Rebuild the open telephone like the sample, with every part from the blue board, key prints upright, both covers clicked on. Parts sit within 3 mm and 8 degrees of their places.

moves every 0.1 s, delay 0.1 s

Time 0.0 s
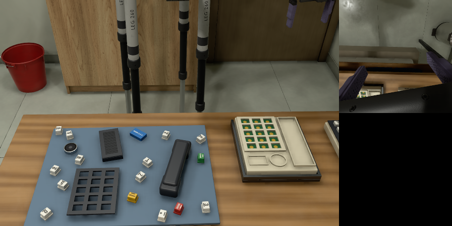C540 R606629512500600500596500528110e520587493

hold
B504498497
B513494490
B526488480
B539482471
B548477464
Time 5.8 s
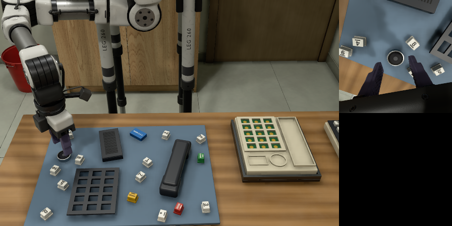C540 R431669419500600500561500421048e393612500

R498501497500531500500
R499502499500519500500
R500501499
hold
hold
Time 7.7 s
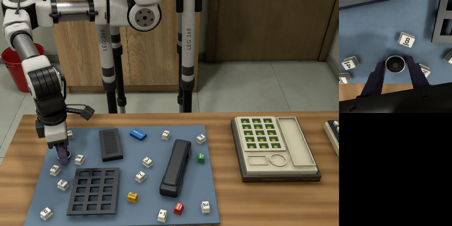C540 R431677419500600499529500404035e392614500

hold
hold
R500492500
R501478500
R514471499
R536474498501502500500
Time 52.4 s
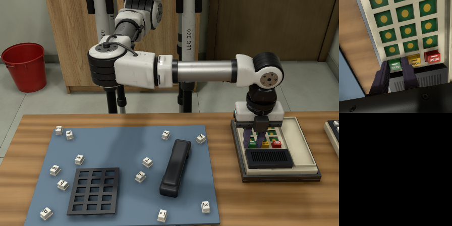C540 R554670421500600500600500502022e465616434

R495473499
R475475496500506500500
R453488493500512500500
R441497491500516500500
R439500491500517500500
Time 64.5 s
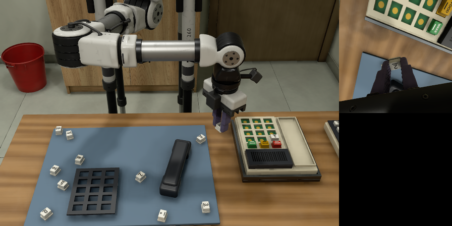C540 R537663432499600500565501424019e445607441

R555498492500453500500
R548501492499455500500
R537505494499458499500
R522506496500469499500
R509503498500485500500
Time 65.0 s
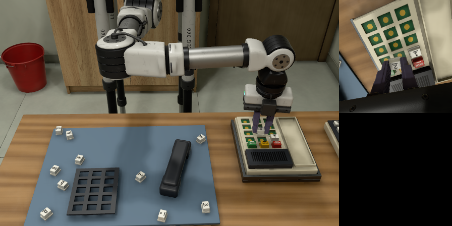C540 R561664428499600500600501495019e470610434

hold
hold
hold
R500506500
R500511500
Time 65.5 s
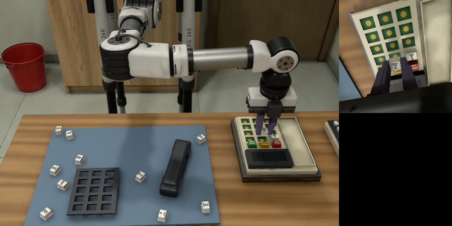C540 R562664428499600500600501502019e473611434

R500512500500499499500
R500509500
R499508500500500500500
R499506500
R500504500
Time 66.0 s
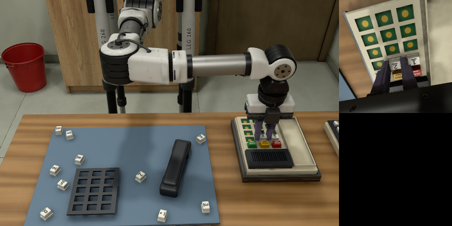C540 R562670428500600500600500503019e472614434

hold
hold
R500500500
hold
hold
hold
R500500500500500500510
R500500500500500500503
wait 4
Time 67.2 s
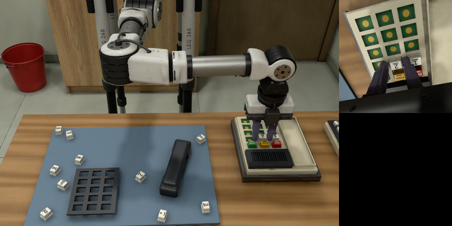C540 R562670428499600500600501503025e472614434

hold
hold
R500486500
R497475497500502500500
R485478482500512500500
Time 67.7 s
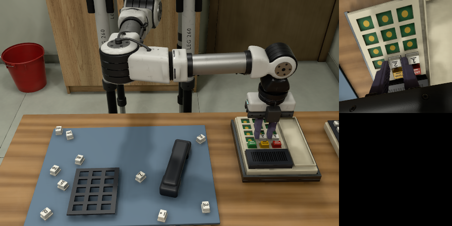C540 R562666428500600500600500502022e472613434

R471489466500523500500
R463497457500531500500
R462501456500534500500
R463503456500536500500
R463504456500537500500
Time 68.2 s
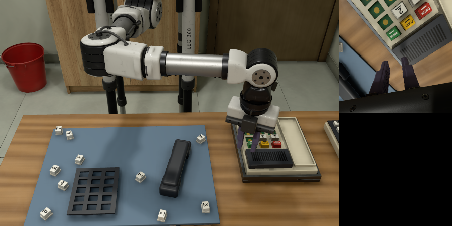C540 R546662409500600500590500456022e461610436

R463506456500538500500
R463507456500538501500
R463508457499537501500
R465509459499535500500
R472511467499532500500
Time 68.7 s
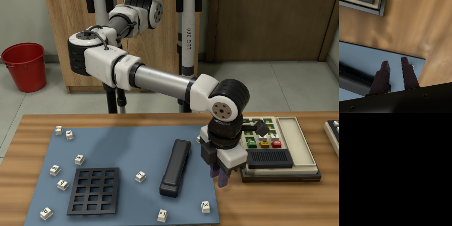C540 R526666386499600500541501409022e453610438

R481512477500528500500
R491508489500517500500
R497503496
R500499499499501500500
R500499500
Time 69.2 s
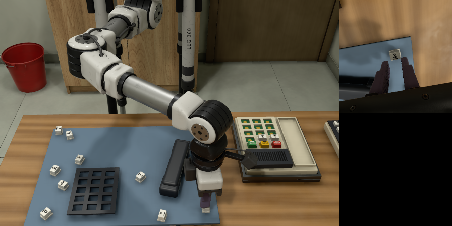C540 R519669378500600501509501400022e452612438

hold
R501501500500500500510
R503506500
R505512501
R504516501
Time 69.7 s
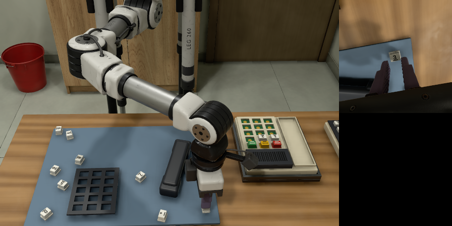C540 R520671378500600500509500400026e453613438

R502517500
R500512500
hold
hold
hold
R500499500500499500483
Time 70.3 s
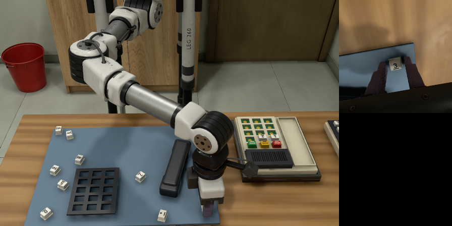C540 R521676378500600500509500400032e453616437

hold
hold
hold
hold
hold
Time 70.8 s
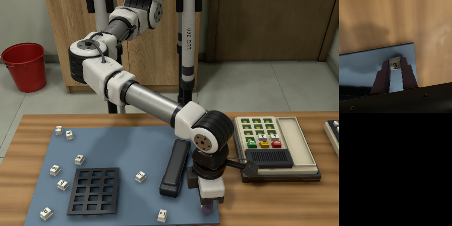C540 R521676378500600500510500400019e453616437

R501494501
R503481504500500500496
R510475515500509500500
R522479533500524501500
R531485546500537501500e501490501
R534489552500544500500e504491500
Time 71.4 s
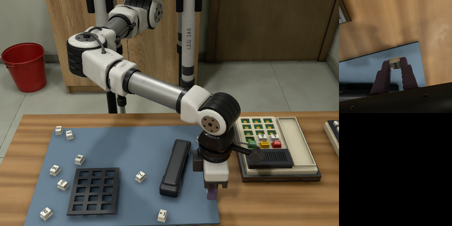C540 R525668385500600500494500400019e453610438

R534491552501548500500
R534492552501549500500
R535494552501550500500
R535496552500549500500
R531499546500546499500
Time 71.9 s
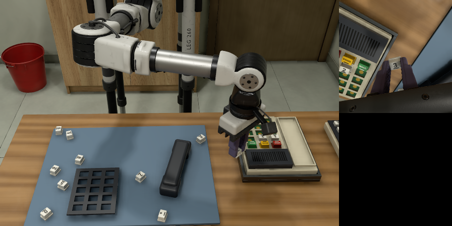C540 R543663412499600500421499439019e457604438

R524503536500543499500
R515505522501533500500
R506503510501516500500
hold
hold
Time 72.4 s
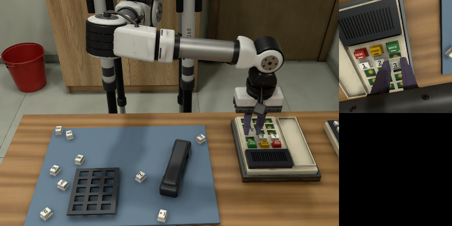C540 R554664428499600500400499497019e465599437

hold
R500506500500501500500
R500511500
R500512500
R500510500
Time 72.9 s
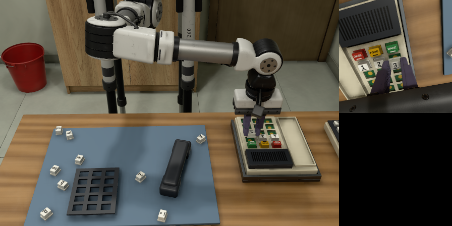C540 R554666428500600500400500498019e465600437

R500508500
R500506500
hold
hold
R500501500500500500510
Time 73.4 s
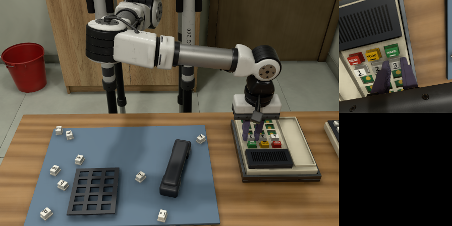C540 R554670428500600500400500498019e465602437

R500501500500500500503
hold
hold
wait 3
R499486500
R495473501500501500500
